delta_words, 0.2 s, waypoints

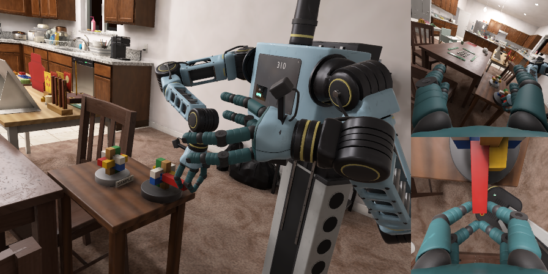R -6 422 829, -10 99 10, 60 -2 80, 17, tips 19 -16 130, 19 17 131, -19 5 127, -19 -6 127. L 25 126 470, -88 7 47, 42 -36 84, 112, tips 19 66 131, 19 -66 131, -19 -66 131, -19 66 131. Base. Camera 1251, 3 30 95, 99 -11 0

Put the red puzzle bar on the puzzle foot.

R left 7 down 1 away 5 tipaway 0 close 14t500522490i501464477m500478485r500522486 L away 1 tipaway 0 B500500500
